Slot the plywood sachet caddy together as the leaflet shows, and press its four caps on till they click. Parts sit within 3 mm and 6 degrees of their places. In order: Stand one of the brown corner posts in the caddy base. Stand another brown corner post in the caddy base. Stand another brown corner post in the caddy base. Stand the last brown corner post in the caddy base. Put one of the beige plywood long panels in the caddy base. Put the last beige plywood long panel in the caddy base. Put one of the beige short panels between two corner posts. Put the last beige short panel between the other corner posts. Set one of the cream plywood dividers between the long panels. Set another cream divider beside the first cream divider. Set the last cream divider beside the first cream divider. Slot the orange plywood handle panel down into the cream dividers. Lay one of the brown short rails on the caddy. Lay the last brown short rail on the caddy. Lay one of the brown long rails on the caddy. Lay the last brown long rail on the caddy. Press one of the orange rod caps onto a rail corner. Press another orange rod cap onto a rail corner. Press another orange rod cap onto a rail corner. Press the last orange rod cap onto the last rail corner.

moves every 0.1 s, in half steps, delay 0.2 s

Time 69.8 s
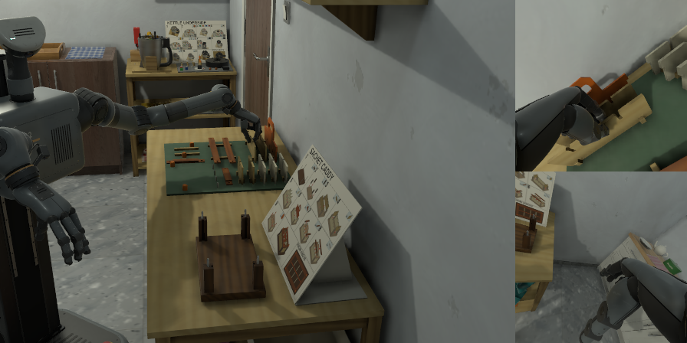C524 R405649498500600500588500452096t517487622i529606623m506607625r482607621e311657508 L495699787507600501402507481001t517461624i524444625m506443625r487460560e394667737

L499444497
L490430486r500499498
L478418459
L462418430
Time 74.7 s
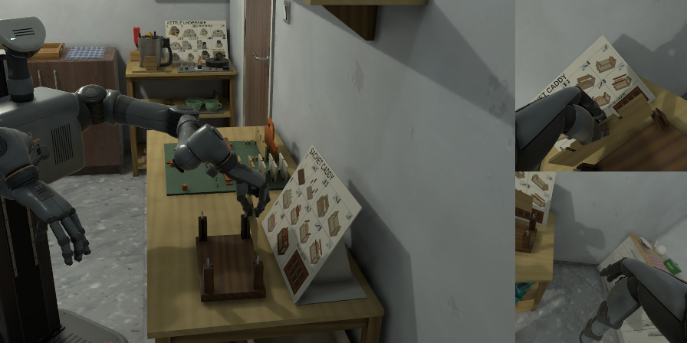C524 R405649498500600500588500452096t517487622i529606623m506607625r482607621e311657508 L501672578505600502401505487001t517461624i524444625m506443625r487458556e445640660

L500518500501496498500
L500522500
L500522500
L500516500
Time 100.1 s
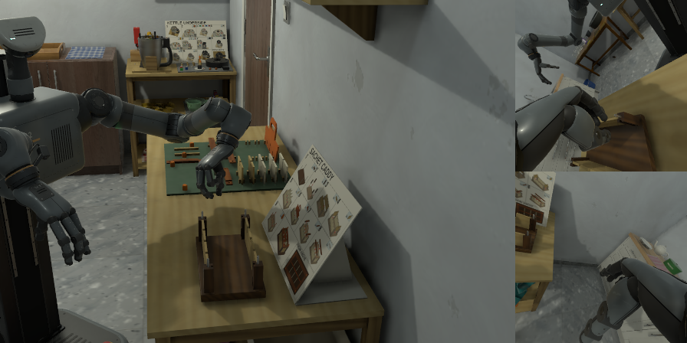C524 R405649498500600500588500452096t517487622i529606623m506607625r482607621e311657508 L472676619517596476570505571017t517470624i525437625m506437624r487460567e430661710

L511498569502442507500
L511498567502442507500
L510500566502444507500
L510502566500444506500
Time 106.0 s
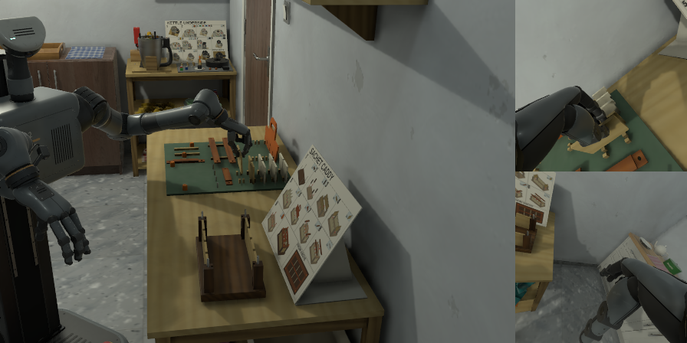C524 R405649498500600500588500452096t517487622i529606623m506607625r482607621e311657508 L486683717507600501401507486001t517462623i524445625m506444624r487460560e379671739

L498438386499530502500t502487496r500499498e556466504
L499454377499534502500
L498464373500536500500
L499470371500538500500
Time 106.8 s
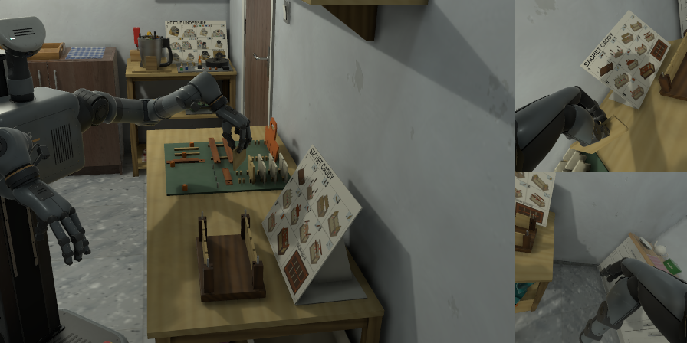C524 R405649498500600500588500452096t517487622i529606623m506607625r482607621e311657508 L485664665506600499407506536001t517463624i524445625m506444624r487458556e405656736

L500488367498544499500
L499490365498544499500
L499490365498544499500
L499494365498544499500
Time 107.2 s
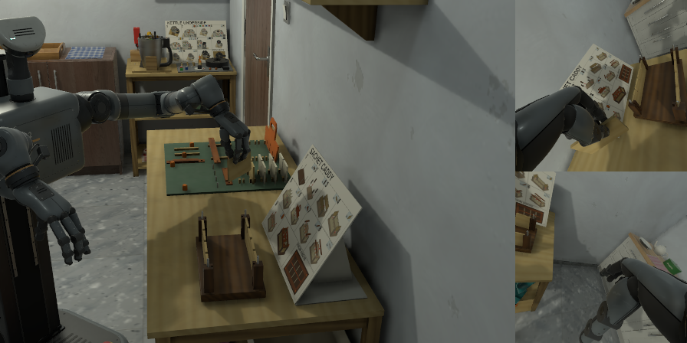C524 R405649498500600500588500452096t517487622i529606623m506607625r482607621e311657508 L485661637505600498423505564001t517463624i524445625m506444624r487458556e421647727

L499496365498544499500
L497498364498542499500
L497500364498540499500
L497502362498540499500
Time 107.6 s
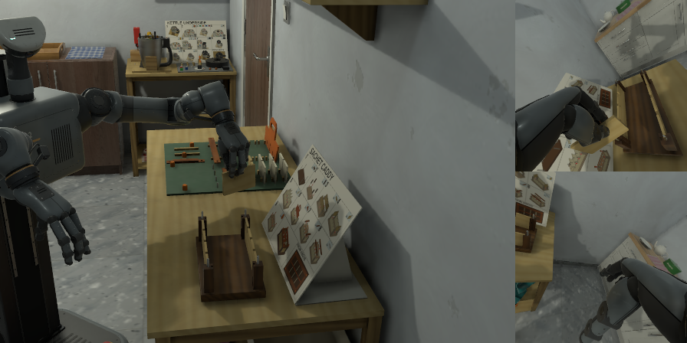C524 R405649498500600500588500452096t517487622i529606623m506607625r482607621e311657508 L485660608504600497447505585001t517463624i524445625m506444624r487458556e437649706

L497504362498538499500
L497506362498534499500
L497508364499532497500
L495514368499528497500
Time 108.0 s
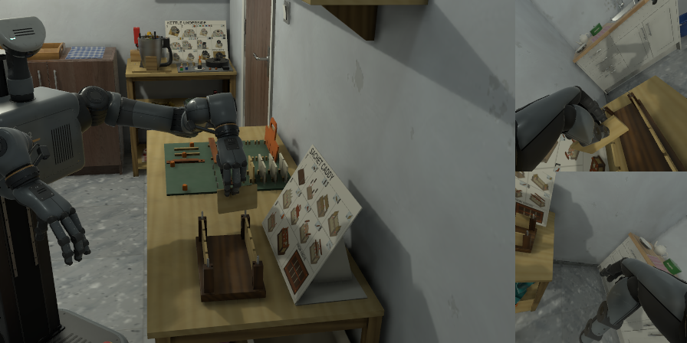C524 R405649498500600500588500452096t517487622i529606623m506607625r482607621e311657508 L484661579502600496472505596001t517463624i524445625m506444624r487458556e444648680

L495520380499520497500
L497524402498510499500
L497526434498504499500
L499528466
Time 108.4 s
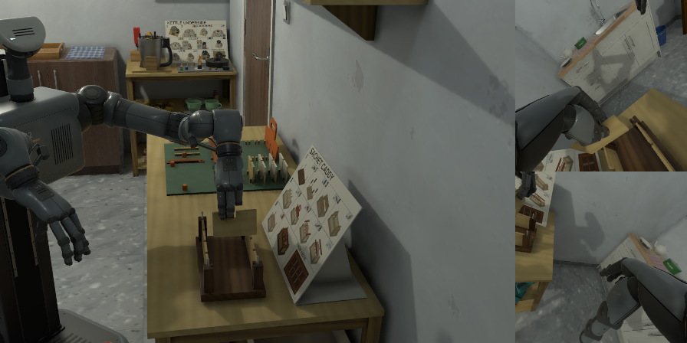C524 R405649497500600500588500452096t517487622i529606623m506607625r482607621e311657508 L484664555501600496487504599001t517463624i524445625m506444624r487458556e444645656

L500528487
L499520496
L501512498
L500508500
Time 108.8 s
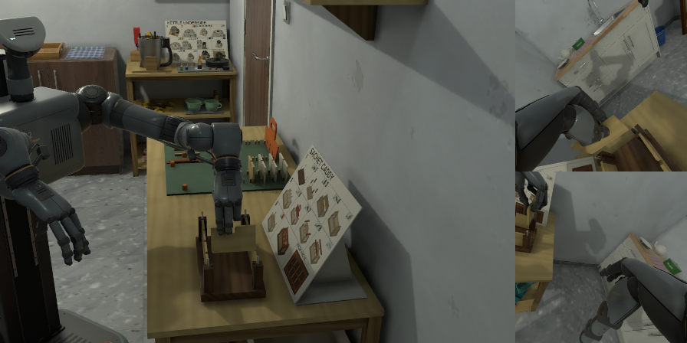C524 R405649498500600500588500452096t517487622i529606623m506607625r482607621e311657508 L484670550502600495488505599001t517463624i524445625m506444624r487458556e442646653

hold
L500502500
hold
hold
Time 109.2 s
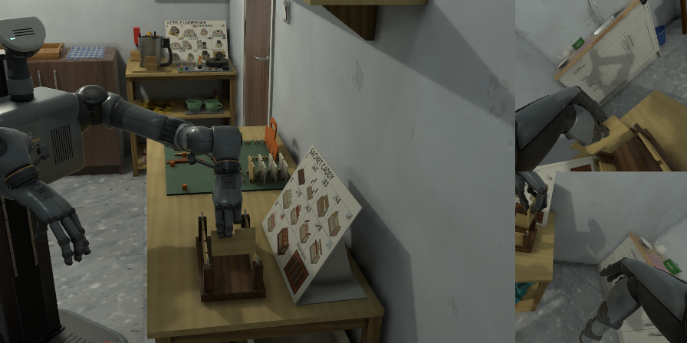C524 R405649498500600500588500452096t517487622i529606623m506607625r482607621e311657508 L484671550502600495488505599001t517463624i524445625m506444624r487458556e442647653

hold
L500504500502498501500
L500508500501494503500
L499512497501494503500
L499516497501494503500
L500520500
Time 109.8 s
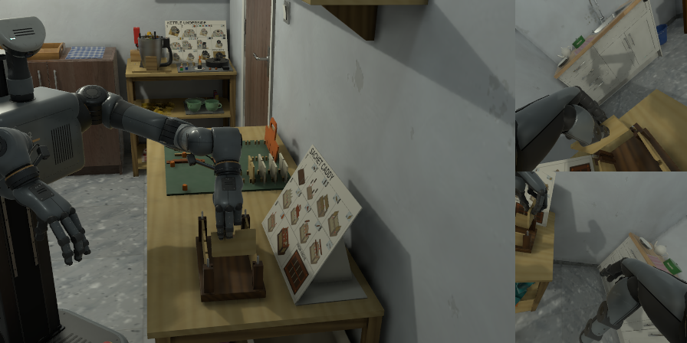C524 R405649498500600500588500452096t517487622i529606623m506607625r482607621e311657508 L484672550501600496485505599001t517463624i524445625m506444624r487458556e442648652

L500524500
L500518500
L500512500
L500506500
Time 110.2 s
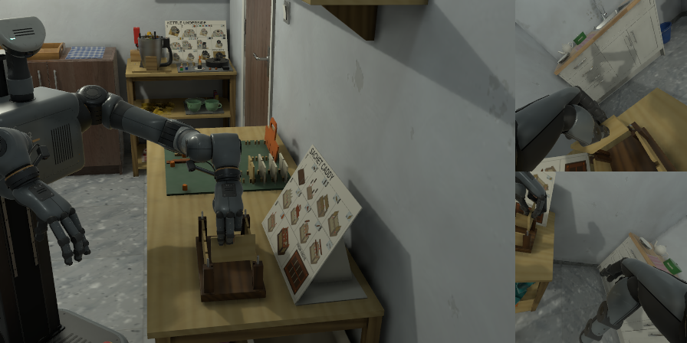C524 R405649498500600500588500452096t517487622i529606623m506607625r482607621e311657508 L484677550500600496483504598001t517463624i524445625m506444624r487458556e442650653

hold
hold
L499500502
L497502501
L497504501501500503500
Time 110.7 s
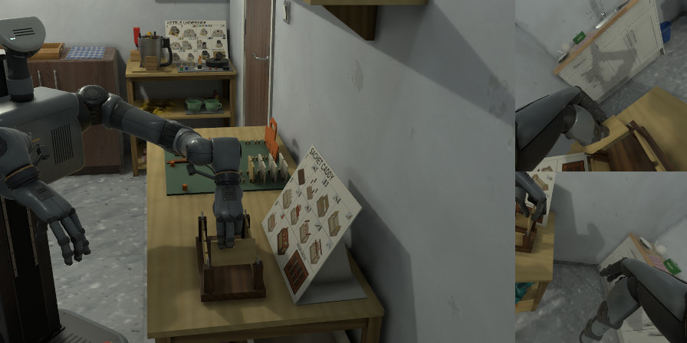C524 R405649498500600500588500452096t517487622i529606623m506607625r482607621e311657508 L484678550500600496483504598001t517463624i524445625m506444624r487458556e442650653

L500506500
L500506500500500500500
L500506500
hold
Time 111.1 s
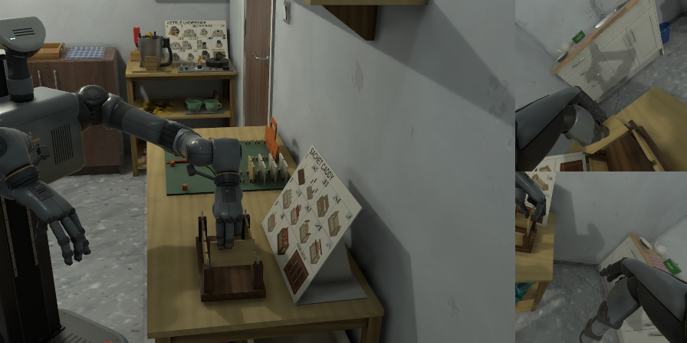C524 R405649498500600500588500452096t517487622i529606623m506607625r482607621e311657508 L483679550499600497483503598001t517463624i524445625m506444624r487458556e441650653

hold
hold
L502504501
L502512501
L502526501
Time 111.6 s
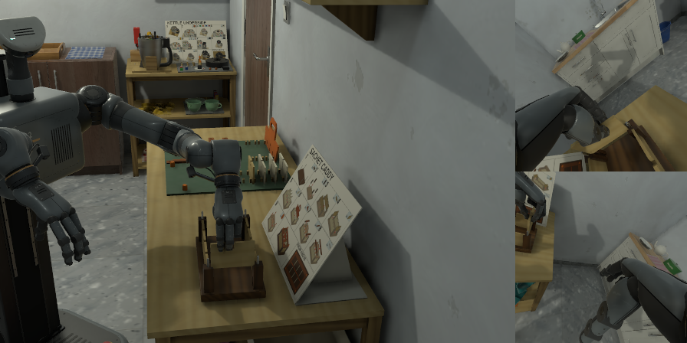C524 R405649498500600500588500452096t517487622i529606623m506607625r482607621e311657508 L484680550500600497483503598001t517463624i524445625m506444624r487458556e441651653

L502540501
L500550500
L500552500
L499548502
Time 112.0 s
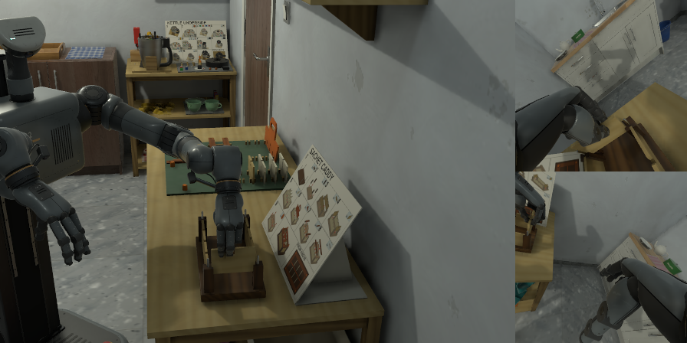C524 R405649498500600500588500452096t517487622i529606623m506607625r482607621e311657508 L484687550499600497483503598001t517463624i524445625m506444624r487458556e440654653

L500536500
L500522500
hold
L500502500
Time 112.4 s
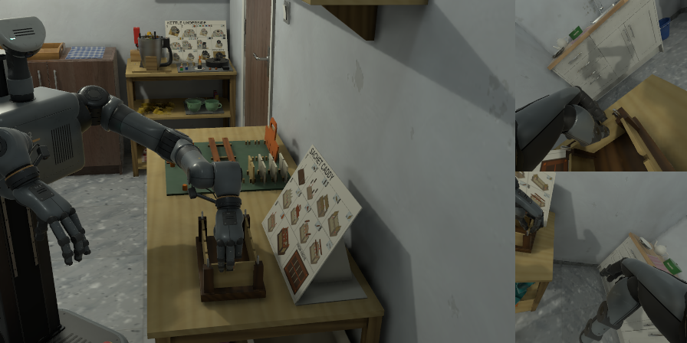C524 R405649498500600500588500452096t517487622i529606623m506607625r482607621e311657508 L484696550499600497483503598001t517463624i524445625m506444624r487458556e439658653

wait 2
Lt502493498i500504499m500503499
Lt500499500i500501500m500501500
Lt500501500i500499500m500499500
Lt500502500i500498500m500498500
Lt500502500i500498500m500497500
Lt500502500i500497500m500497500
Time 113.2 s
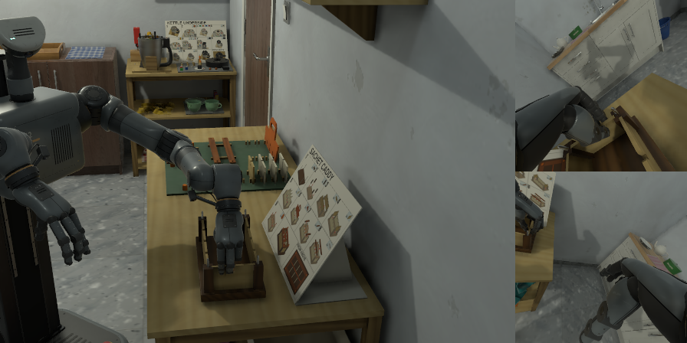C524 R404649498500600500588500452096t517487622i529606623m506607625r482607621e311657508 L484696550500600496483503598004t517464624i524444626m506444625r487458556e439658653

Lt500505500i501493500m500494500r500501504
Li501494499m500496500r500502506
Lm500497500r500502506
Lr500500506
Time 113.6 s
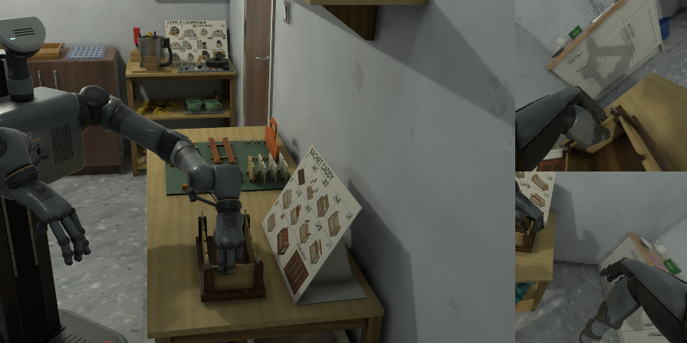C524 R405649498500600500588500452096t517487622i529606623m506607625r482607621e311657508 L484697550500600497483503598013t517468624i525439625m506439624r487459559e439658653

hold
Lr500500503
hold
Lr500500501
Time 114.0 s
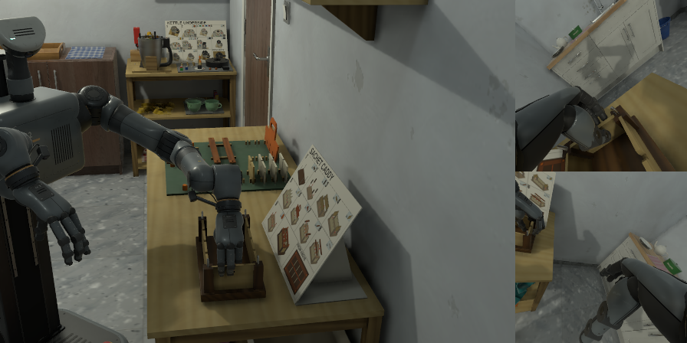C524 R405649498500600500588500452096t517487622i529606623m506607625r482607621e311657508 L484696550500600497483503598017t516470624i525436624m506437625r487460566e439658653

L499488502
L499470502
L496460518e511486523
L489462547
L482470580500500500500
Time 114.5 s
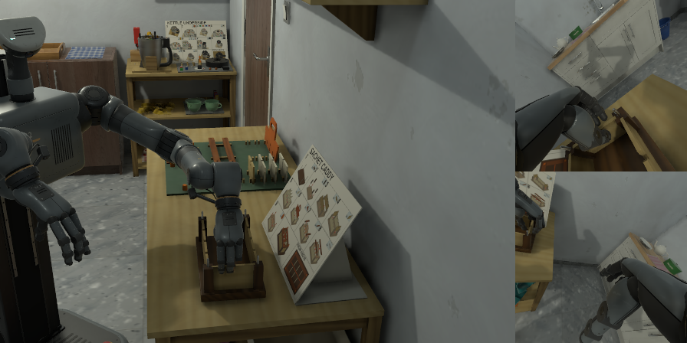C524 R405649498500600500588500452096t517487622i529606623m506607625r482607621e311657508 L484692550500600496483504598017t516470624i525436625m506437625r487460567e440656655

L481480609
L481490627
L483494629
L486496630
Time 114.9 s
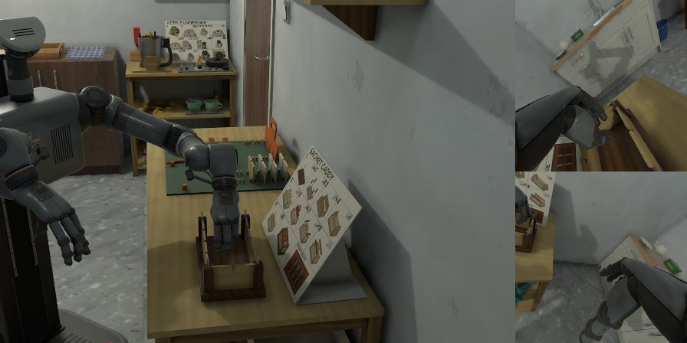C524 R405649498500600500588500452096t517487622i529606623m506607625r482607621e311657508 L480687569501600496483504598017t517470624i525436625m506437625r487460567e441659677

L490496632
L493496630
L495498631e457470610
L498498632501494503500e447464609
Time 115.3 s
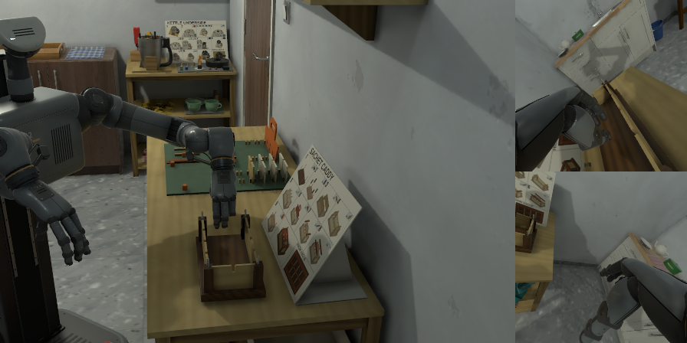C524 R405649498500600500588500452096t517487622i529606623m506607625r482607621e311657508 L477685597501600496483504598017t517470624i525436625m506437625r487460567e435659703

L503498632499484502500e436460605
L505500630500472500500
L507500625500460500500
L507498618500452500500e419448574
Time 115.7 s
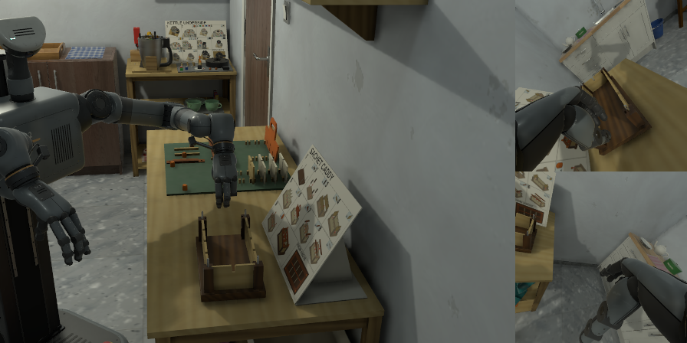C524 R405649498500600500588500452096t517487622i529606623m506607625r482607621e311657508 L477685625501600496475505597017t517470624i525436625m506437625r487460567e421650726

L509498613500448500500e417474561
L510500611500444500500e420506545
L514502610499442502500
L517500609500442500500
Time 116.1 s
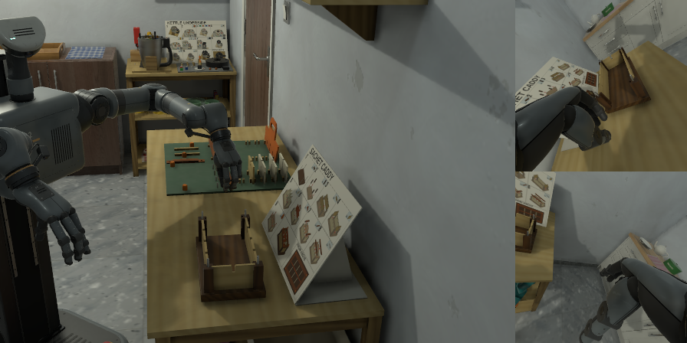C524 R404649498500600500588500452096t517487622i529606623m506607625r482607621e311657508 L479684650503600496442505582017t517470624i525436625m506437625r487460567e403645740

L518502605501440498500
L518502605501440498500
L522502606500442500500
L525504609502442501500
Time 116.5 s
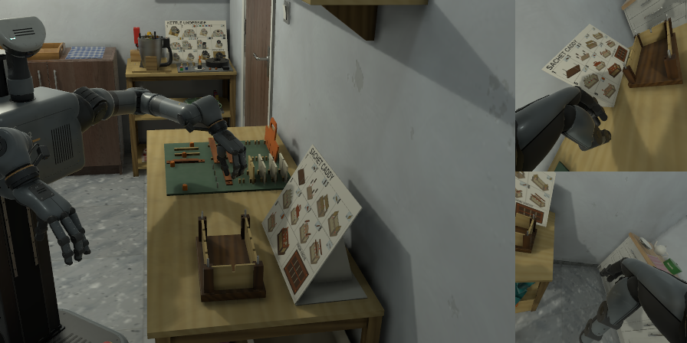C524 R405649498500600500588500452096t517487622i529606623m506607625r482607621e311657508 L482684672505600496413506550017t517470624i525436625m506437625r487460567e389652744

L527506614502440501500e473512504
L531506618501442498500e480508502
L536508621501446498500
L537512618500456500500
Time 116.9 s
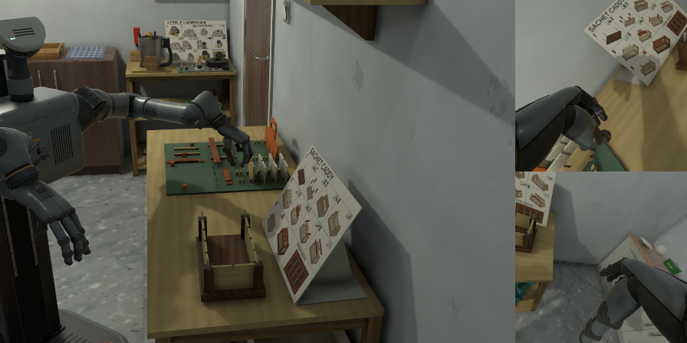C524 R405649498500600500588500452096t517487622i529606623m506607625r482607621e311657508 L487685696506600499401506509017t517470624i525436625m506437625r487460567e383655745

L536516600500476500500
L528520575502490501500
L516526541
L506524515
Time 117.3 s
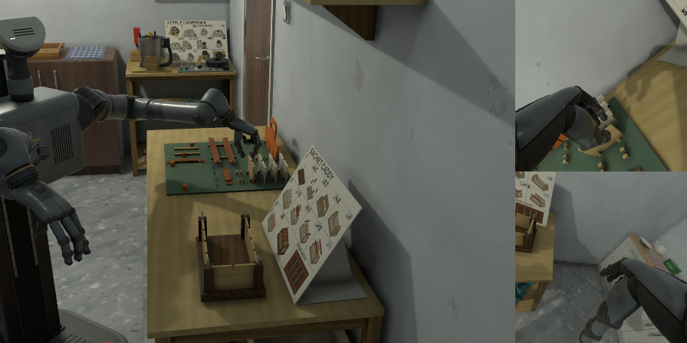C524 R405649498500600500588500452096t517487622i529606623m506607625r482607621e311657508 L495687719507600500402507484017t517470624i525436625m506437625r487460567e383657744

L501518503e496500501
L500510500
L500506500
hold
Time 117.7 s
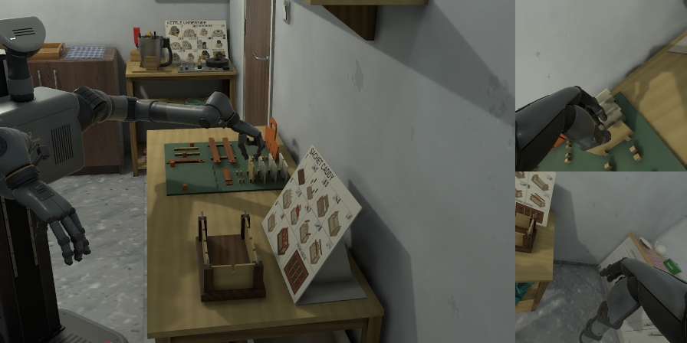C524 R405649498500600500588500452096t517487622i529606623m506607625r482607621e311657508 L496692722506600501402507483017t517470624i525436625m506437625r487460567e383657744

hold
hold
L500516500
L502532501
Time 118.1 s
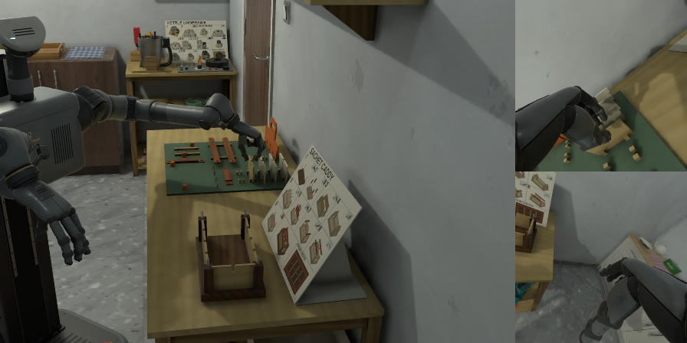C524 R405649498500600500588500452096t517487622i529606623m506607625r482607621e311657508 L496692722507600501402507483017t517470624i525436625m506437625r487460567e383657744

L502534501
L500528500
L500516500
L500508500
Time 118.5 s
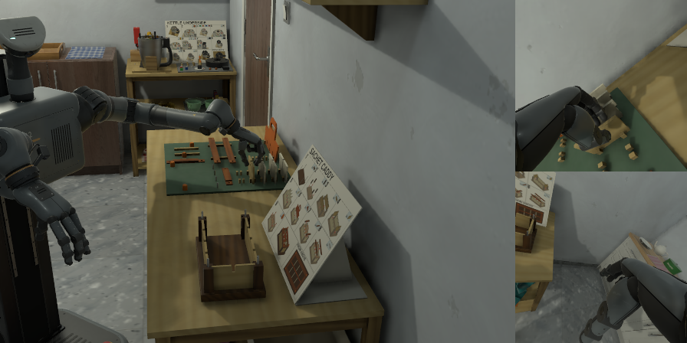C524 R405649498500600500588500452096t517487622i529606623m506607625r482607621e311657508 L497699722507600501402507483017t517470624i525436625m506437625r487460567e382659743

hold
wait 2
Lt500494500i500504500m500505500
hold
Lt500494500i500505500m500505500
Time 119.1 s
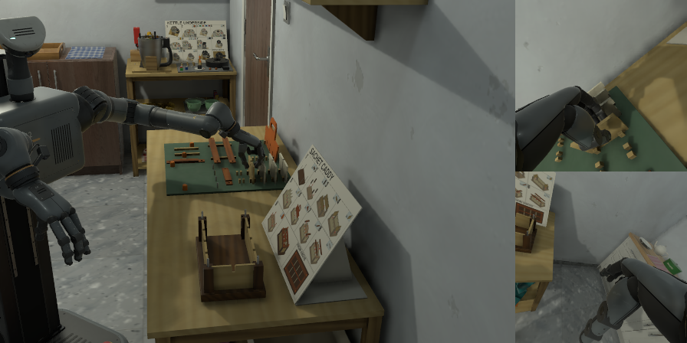C524 R405649498500600500588500452096t517487622i529606623m506607625r482607621e311657508 L497700722507600501402507483017t517470624i525436625m506437625r487460567e382660743

Lt500494500i500505500m500505500
Lt500494500i500505500m500505500
Lt500498500i500505500m500501500
Lt501496499i500501500m500502499
